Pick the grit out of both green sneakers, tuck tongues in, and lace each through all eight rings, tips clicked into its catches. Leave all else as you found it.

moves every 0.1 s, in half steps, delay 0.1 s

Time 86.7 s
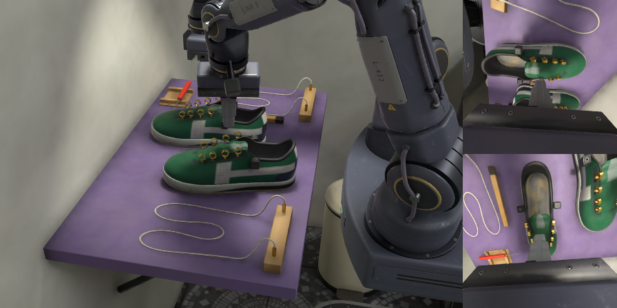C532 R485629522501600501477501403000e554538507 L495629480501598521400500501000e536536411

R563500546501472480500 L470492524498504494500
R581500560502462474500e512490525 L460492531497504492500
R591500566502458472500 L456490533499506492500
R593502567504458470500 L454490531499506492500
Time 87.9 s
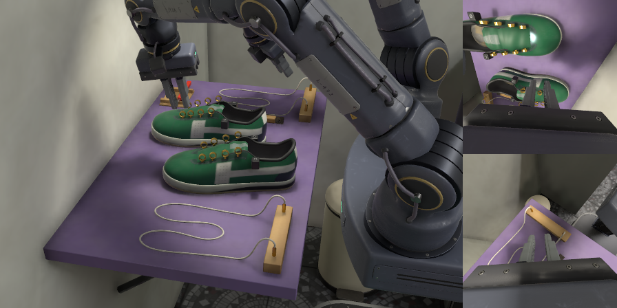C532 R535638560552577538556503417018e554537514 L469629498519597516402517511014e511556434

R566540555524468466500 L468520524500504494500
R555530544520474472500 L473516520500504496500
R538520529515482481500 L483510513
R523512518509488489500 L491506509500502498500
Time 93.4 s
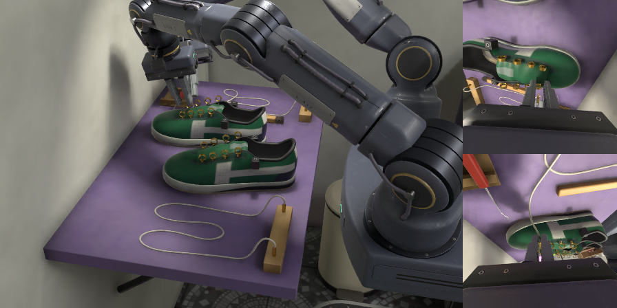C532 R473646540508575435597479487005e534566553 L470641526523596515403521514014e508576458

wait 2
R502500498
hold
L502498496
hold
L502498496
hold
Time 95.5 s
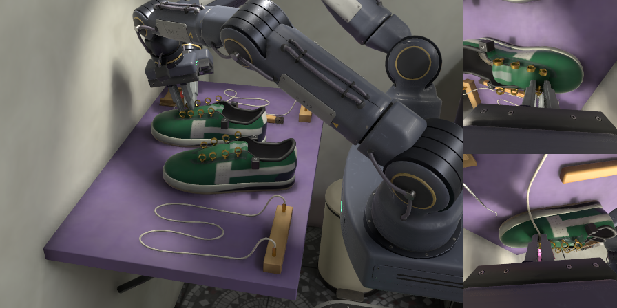C532 R473647533506568427597478487005e534567555 L471645526522596515403521513014e508576457

L502498498
L502498498500500500486
hold
hold
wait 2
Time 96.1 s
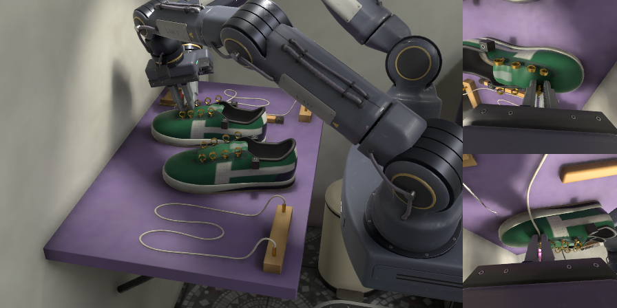C532 R473647533506568427597478487005e534567555 L472645526523596515403521513003e508576457

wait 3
R502498496500500500510
R502498496500500500508
hold
hold
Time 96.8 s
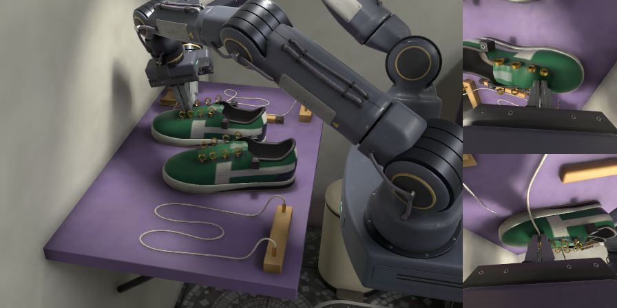C532 R473647533506568427597478487008e534567555 L471645526523596515403521513002e508576457

R500496502 L500496494496502500500
R501490508 L499492486486504501500
R501484514 L499490480478506502500
R501480516 L496490478472508502500
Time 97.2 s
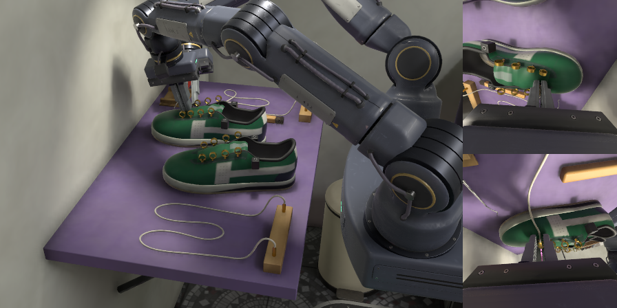C532 R473646534506568427597478487013e534567555 L471645524522597508403521513002e509578461

R499482510504502500500 L497488482474508504500
R498482496512506499500 L499488484480506503500
R497480480522508496500 L499486484496500500500
R496478472530510494500e506454449 L497486480518494499500
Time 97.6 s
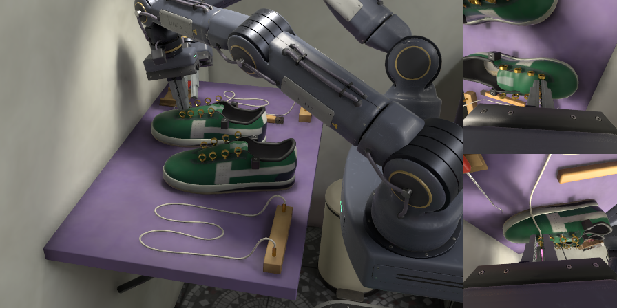C532 R472643536505570429596478485013e535565554 L470643522520598493403521514002e511584467

R496476466535514491500e507450437 L495488480538500493500
R495472458545518491500e512448423 L493494484551518488500
R495484462539516491500e509464431 L493500490549526488500
R498506474520508495500 L496500494536520493500
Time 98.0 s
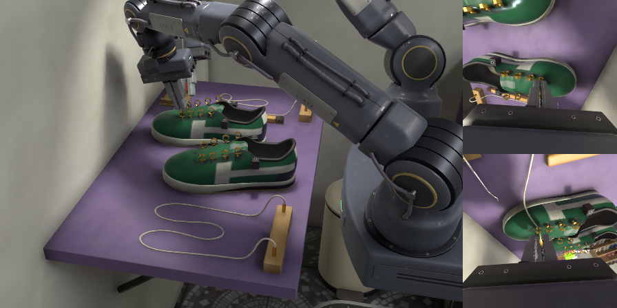C532 R471638528503588452592479468013e538553538 L468641518527595517406522526002e504574450

R501520488 L500498500520510497500
R503518492 L502498500
R504510494
L502498498
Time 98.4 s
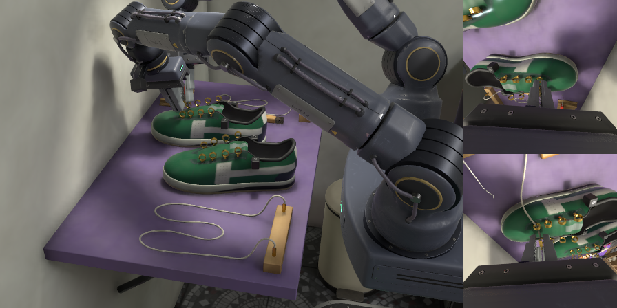C532 R471641525504590456591479464013e537553537 L468641518531591526409521535002e503574446

hold
hold
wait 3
R502496500
hold
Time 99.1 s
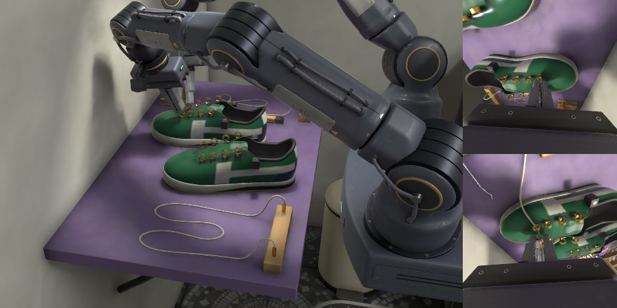C532 R471641525504590456591479465013e537553537 L468641518531591526409521535002e503574446

hold
hold
R502498498502500500487
hold
hold
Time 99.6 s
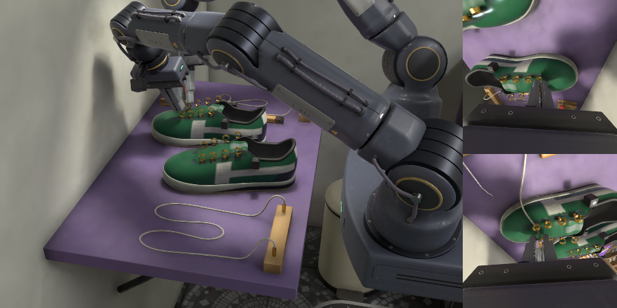C532 R471641525504590457591479465013e537553536 L468641518531591526409521535002e503574446

hold
hold
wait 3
L502498498500502500511
hold
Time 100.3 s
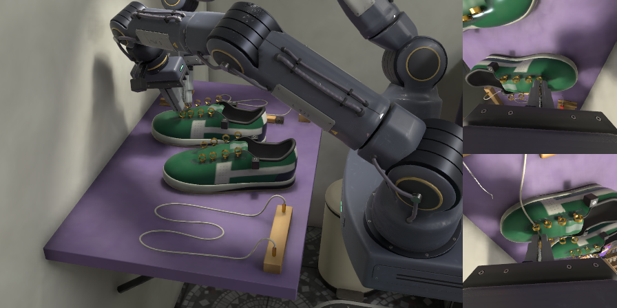C532 R471641525504590457591479464005e537553536 L468641518531591526409521535002e503574446

hold
hold
hold
hold
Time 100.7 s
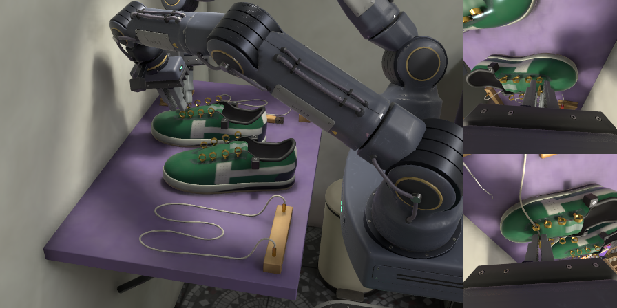C532 R471641525504590457591479465005e537553536 L468641518531591526409521536013e503574446

R502498500502500500500 L502498494504498500500
R502498502510498497500 L499498484510496497500
R504498506522494492500 L499500480522494492500
R507498510537488487500 L501508486535490485500
R507496512543486483500 L501510492541488483500
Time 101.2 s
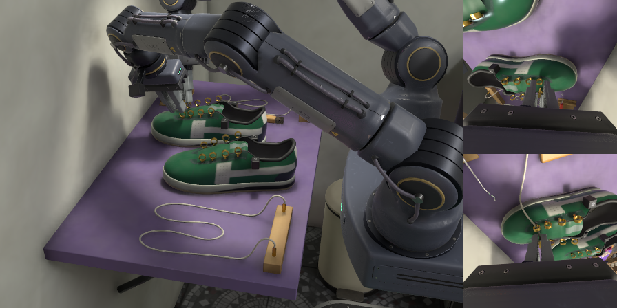C532 R471641526507593463591479465005e537553534 L467641516533588533409521535013e501573441

R505494508541488485500 L502510494537488487500
R502496504529492490500 L502504496525492492500
R502496500516496495500
hold
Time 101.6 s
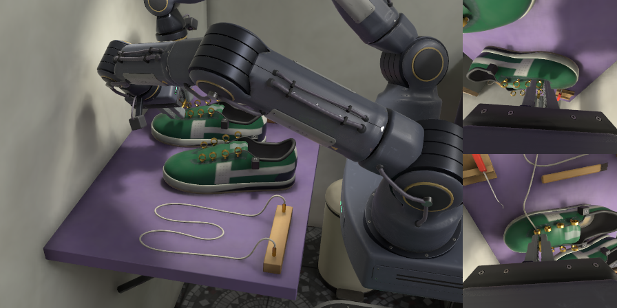C532 R472640528519598492592479467005e533555523 L467643515537573557408521533013e497576427

L502500502500500500500
L502500500
R502502498
R504506494504498500500 L504498500
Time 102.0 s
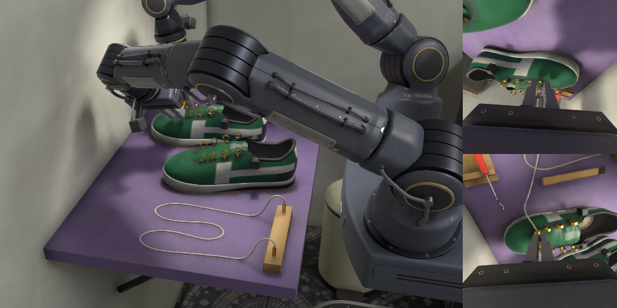C532 R472640528520598492592479467005e533555522 L467643515537573557408521533013e497576427

R503510490502498500500 L504502502
R501510486496500502500 L506508502
R499512486488504503500 L506512502
R499510484486504505500 L506512502
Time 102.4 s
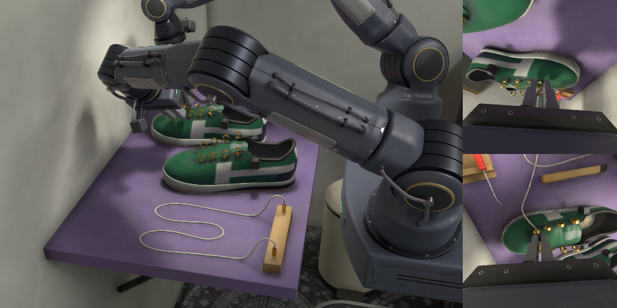C532 R472642526520598493592479467005e532555522 L468644515537573557408521533013e497576427

R499508486490504505500 L506510500
R499504486498500502500 L506508500
R501502488504498498500 L504506500
R499500490506498498500 L502504500
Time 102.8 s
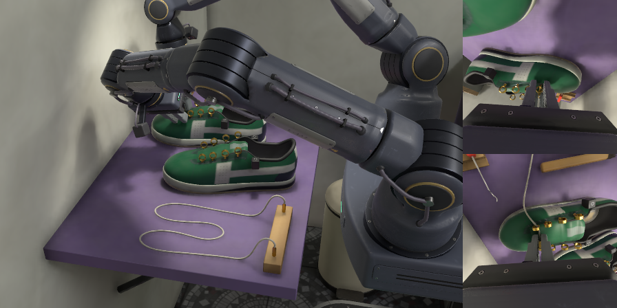C532 R471644523517598486592479466005e532555523 L469646515537573557408521533013e496577427

L502502500
R502498498
hold
hold
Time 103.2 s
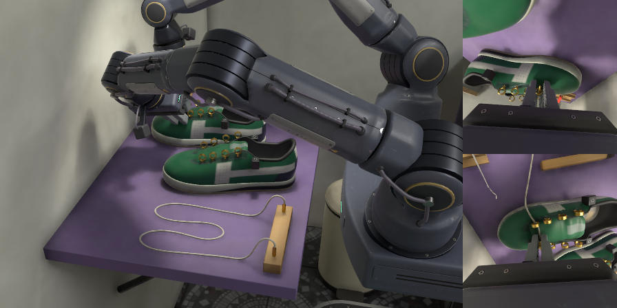C532 R471645522518598489592479467005e532556522 L469647516537573557408521533013e496577427

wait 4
L502498502
hold
hold
hold
L502500498502500500487
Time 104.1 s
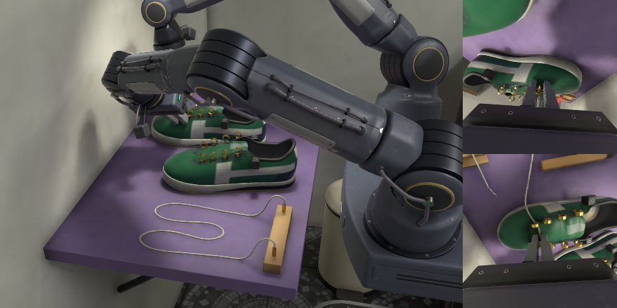C532 R471645522518598489592479467005e532556522 L469647516537573557408521533013e496578427

hold
hold
hold
hold
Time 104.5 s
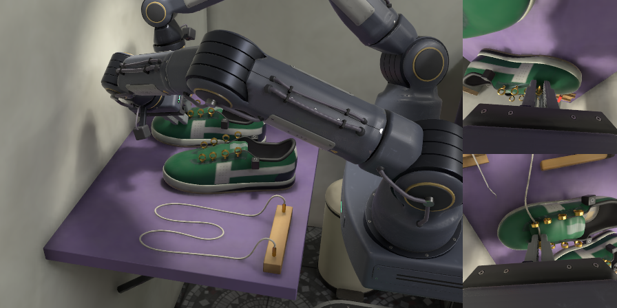C532 R471645522518598489592479467005e532556522 L469647516538573557408521533003e496578427

L502498500
hold
hold
R502498500500500500510
R502498500500500500508
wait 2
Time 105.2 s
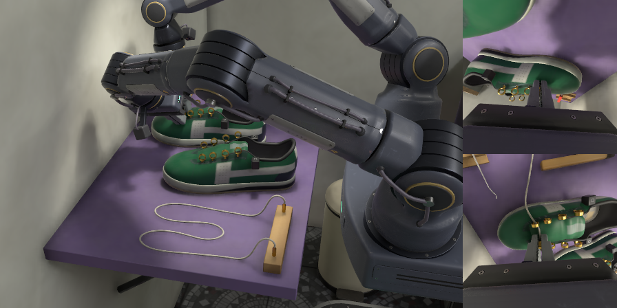C532 R471644522518598489592479467014e532556522 L469647516538573557408521533002e496578427

R502496500 L502498496494502500500
R500488500 L499500490486504505500
R498482502 L497500482477506510500
R498478504 L494498470469508512500
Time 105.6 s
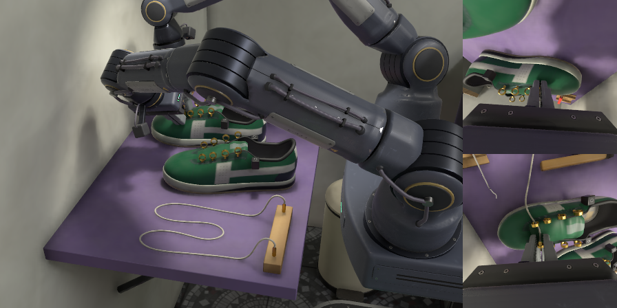C532 R470643522518598489592479467013e532555522 L468648515537577552408521534002e497576430

R501476514494498500500 L491488465463506515500
R504474532486494503500 L491476461461500517500
R510474549478492504500 L491462461463494521500
R512476557472490504500 L489446461472492522500
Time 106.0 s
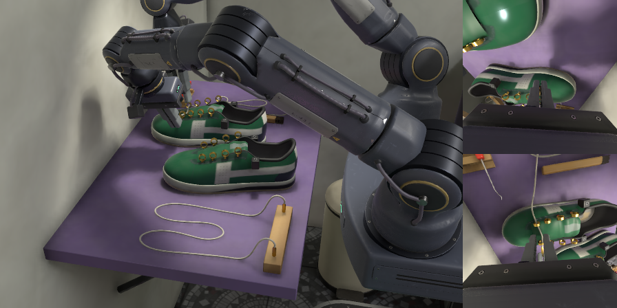C532 R470638527518597483593478471013e534554528 L466645507529591530407519530002e503568436

R512478553474490506500e506506552 L481430463489492521500
R509482545478492506500 L471414464509494519500
R509484535482494503500 L465406464524498520500
R508486533482494503500 L461402467530500520500
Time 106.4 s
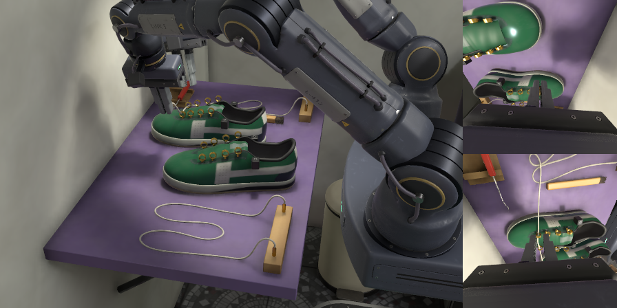C532 R472634537516593467595477481013e535556538 L461629500513595528403506525002e510556428

R508486531484494503500 L464406471529500518500
R508488529486494503500 L466412474527500518500
R505492520490496501500 L481440487519500511500
R505496510 L498476502508498503500
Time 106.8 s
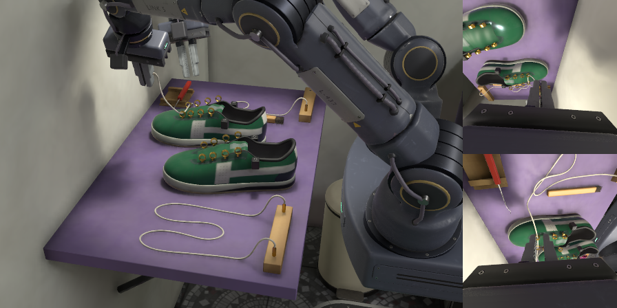C532 R474632543515590459596477486013e536557543 L454613495502589545404490524002e513552418

R502498502 L516512529497494492500
L534538556491490485500
L546552575486486479500
L550554581484484477500
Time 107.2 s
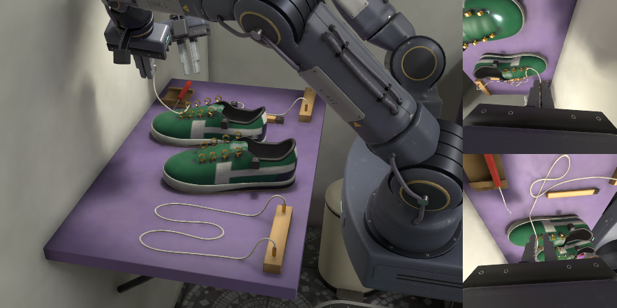C532 R474632545516589457596477488013e536558544 L458615502505590544402496519002e512554425

L550554581484484477500
L550556581486486477500
R502502498 L546556577488490479500
R504506496 L539552571491496483500
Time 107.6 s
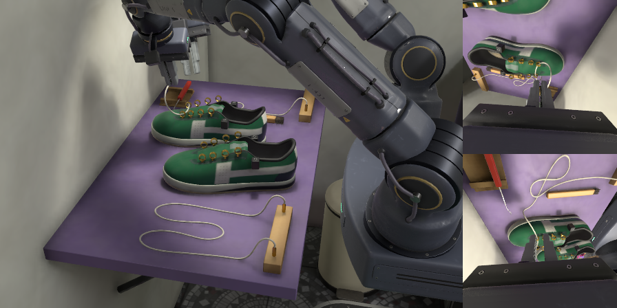C532 R474632545516589457596477488013e536558544 L468626519516592535401514508002e509562442

R505512492 L533552564495502486500
R507516487 L524550554499508492500
R505520486 L517538539502508496500
R505522486 L510522521502506498500
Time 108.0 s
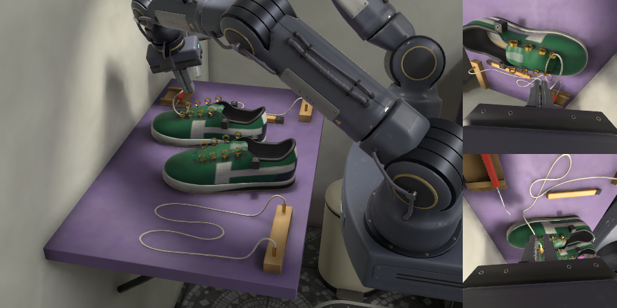C532 R474634544516589457596477488013e536558544 L473636531524592531403522509002e508570452

R505522488 L505508508
R505516490 L502502500500502500500
R503508492
L502498498
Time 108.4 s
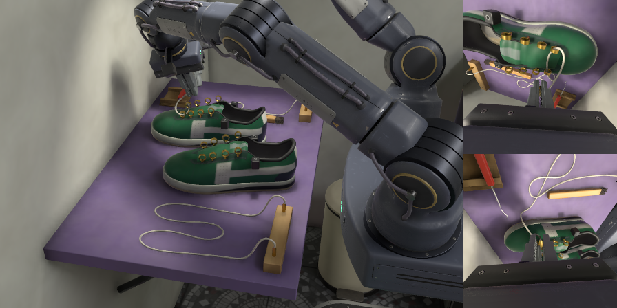C532 R475639541516589457596477488013e535558544 L475640534526591531404523512002e507574455

hold
hold
R502498498500500500487
hold
hold
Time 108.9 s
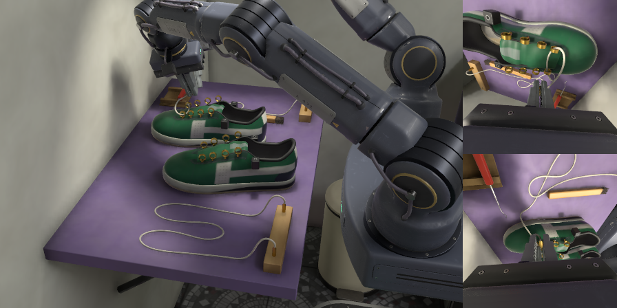C532 R475639541516589457596477488005e535558544 L474640534526592531403523512002e507574455

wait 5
L504498498500500500511
hold
hold
hold
